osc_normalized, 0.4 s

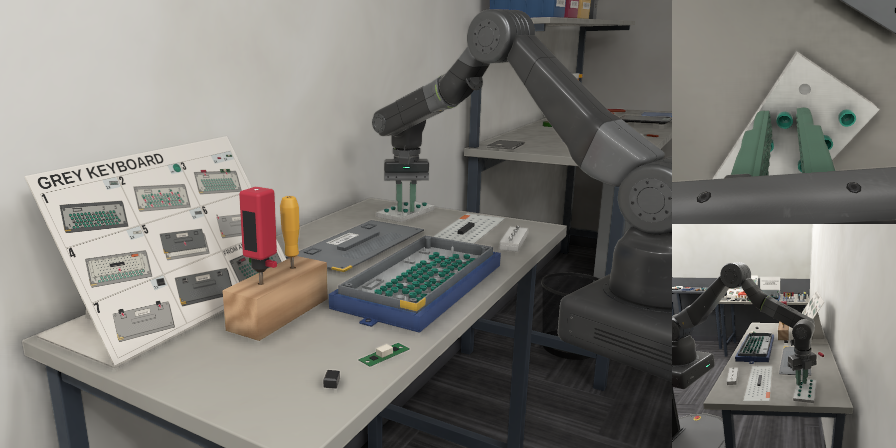R 717 -53 28, 0 0 -100, 70 72 0, 20. Base. Camera -374 1085 448, 74 -61 -28, -64 -77 -2

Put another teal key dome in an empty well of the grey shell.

[0.000, 0.000, 0.000, 0.000, 0.000, 0.000, 0.82, 0.000, 0.000, 0.000]
